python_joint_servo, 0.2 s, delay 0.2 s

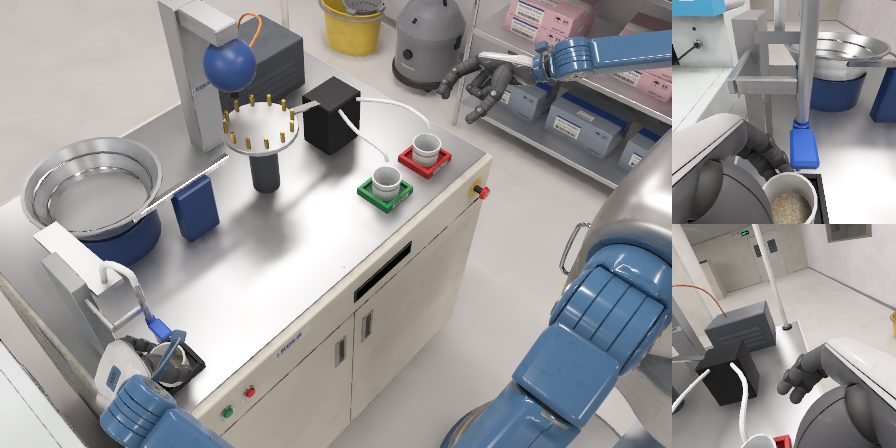R joints 32 81 -46 130 41 -32 106, 652 -275 163, 26 73 -63, 94 -34 -1, 92, tips 22 10 177, 34 123 178, 9 123 178, -14 57 94, -30 56 84. L joints 1 50 26 95 72 -76 18, 650 635 82, 12 -53 -84, -95 -30 6, 61, tips 22 -25 176, 34 -107 178, 9 -107 178, -14 -61 80, -31 -59 73. Torso joints 425. Camera 34 822 1134, 45 -47 -76, -73 -69 0
right.servo_j([0.566, 1.419, -0.796, 2.277, 0.714, -0.559, 1.844])
right.gripper.move(0.092)
right.move_thumb(0.022, 0.010, 0.177)
right.move_index(0.034, 0.123, 0.178)
right.move_middle(0.009, 0.123, 0.178)
right.move_ring(-0.014, 0.057, 0.094)
right.move_little(-0.030, 0.056, 0.084)
left.servo_j([0.022, 0.868, 0.462, 1.661, 1.254, -1.323, 0.319])
left.gripper.move(0.061)
left.move_thumb(0.022, -0.025, 0.176)
left.move_index(0.034, -0.107, 0.178)
left.move_middle(0.009, -0.107, 0.178)
left.move_ring(-0.014, -0.061, 0.080)
left.move_little(-0.031, -0.059, 0.073)
torso.move(0.425)

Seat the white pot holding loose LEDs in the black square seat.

right.servo_j([0.564, 1.422, -0.795, 2.278, 0.713, -0.557, 1.847])
right.move_thumb(0.022, 0.009, 0.177)
right.move_little(-0.030, 0.056, 0.085)
left.servo_j([0.104, 0.882, 0.354, 1.606, 1.237, -1.302, 0.264])
left.gripper.move(0.047)
left.move_thumb(0.024, -0.037, 0.174)
left.move_index(0.033, -0.101, 0.177)
left.move_middle(0.009, -0.101, 0.176)
left.move_ring(-0.014, -0.062, 0.079)
